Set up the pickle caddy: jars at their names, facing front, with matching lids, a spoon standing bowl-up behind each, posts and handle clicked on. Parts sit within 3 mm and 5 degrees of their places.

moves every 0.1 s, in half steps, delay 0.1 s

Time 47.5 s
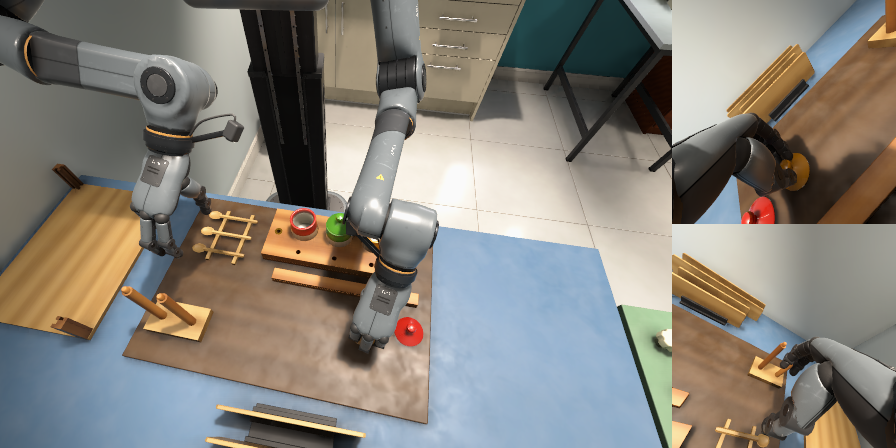C557 R445610321500600500460501408072t517502624i528591624m506591625r487540567e370557379 L520645289501600501538499593012t516469624i525441625m506442625r487460567e539593399

Lt501487496i500503498m500506498r500500497
Lt501489497
L500496500r500500497
L500472504r500500497
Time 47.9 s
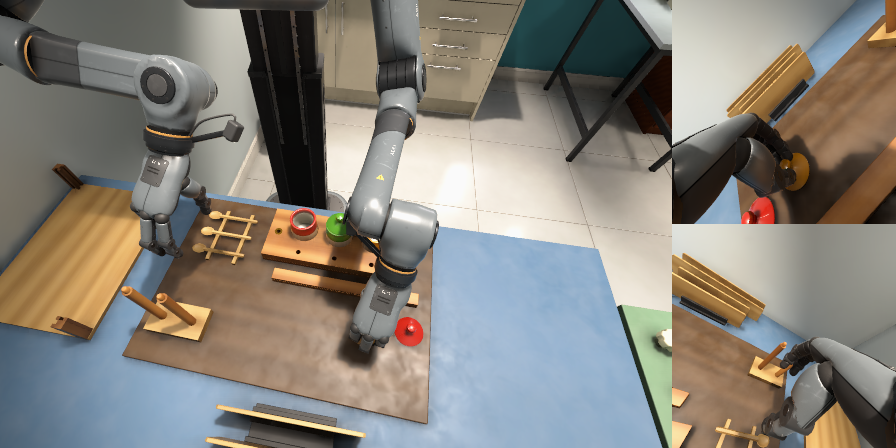C557 R445610321500600500460501408072t517502624i528591624m506591625r487540567e370557379 L520645289501600501538499593009t517467623i525440624m506442624r487460564e540593399

L502446512r500500497
L504430534r500500497
L508428559
L511440580t501489497i500505499m500506498r500499497
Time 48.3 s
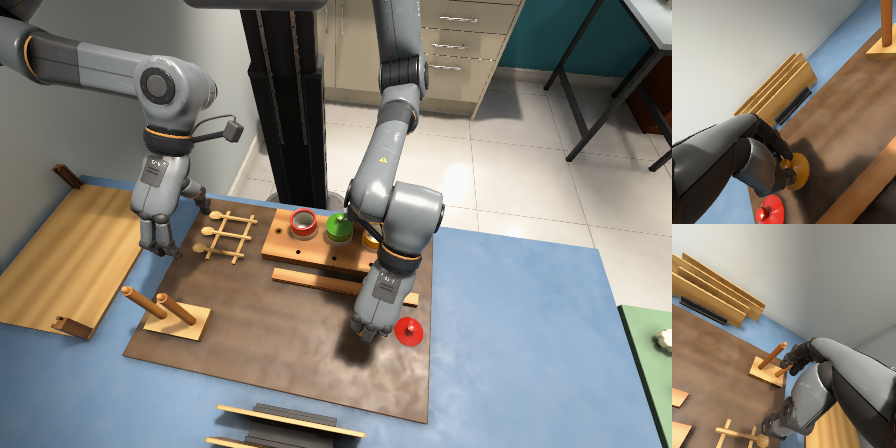C557 R445610321500600501460501408072t517502624i528591624m506591625r487540567e370557379 L520636292501600501538499593009t517467623i525440624m506442625r487460561e542594402

L513454591t501488496i500506498
L515464597500502500500t501487496m500507497r500499498
L515472597r500499498
L513480596e506502587
